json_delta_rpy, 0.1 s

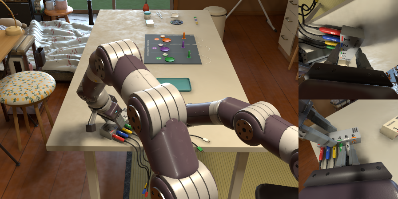R 538 385 784, 33 80 -50, 92 -38 -1, 11. L 516 461 797, 47 -16 -87, 38 93 3, 50. Camera -361 181 1500, 82 15 -56, 18 -98 0

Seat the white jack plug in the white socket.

{"right": {"grip": 0.00}, "left": {"grip": 0.42}}
